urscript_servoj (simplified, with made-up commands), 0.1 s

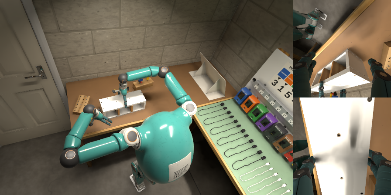R joints 128 29 -90 82 114 -80 84, 458 78 124, -4 1 -100, 99 -12 -4, 124, tips 0 -75 145, 12 66 146, -12 66 146. L joints 138 119 -114 136 -72 65 73, 358 297 130, 20 -33 -92, 84 54 -1, 126, tips 0 75 145, 12 -74 147, -12 -74 146. Torso joints 429. Base. Camera -326 475 1234, 50 -41 -77, -51 -85 12
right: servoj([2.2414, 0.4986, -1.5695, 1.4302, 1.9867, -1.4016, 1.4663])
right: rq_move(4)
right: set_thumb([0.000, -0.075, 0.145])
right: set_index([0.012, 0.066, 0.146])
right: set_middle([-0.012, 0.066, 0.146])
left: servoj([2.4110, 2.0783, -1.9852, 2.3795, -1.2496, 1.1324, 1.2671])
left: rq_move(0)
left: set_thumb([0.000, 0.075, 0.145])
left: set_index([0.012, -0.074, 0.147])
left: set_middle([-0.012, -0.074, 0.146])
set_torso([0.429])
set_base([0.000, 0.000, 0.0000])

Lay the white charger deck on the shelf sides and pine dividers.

right: servoj([2.2371, 0.4983, -1.5704, 1.4339, 1.9824, -1.3971, 1.4691])
right: rq_move(34)
right: set_thumb([0.000, -0.058, 0.150])
right: set_index([0.012, 0.053, 0.148])
right: set_middle([-0.012, 0.053, 0.148])
left: set_thumb([0.000, 0.076, 0.145])
left: set_index([0.012, -0.073, 0.147])
left: set_middle([-0.012, -0.073, 0.146])
set_base([0.000, 0.000, -0.0001])
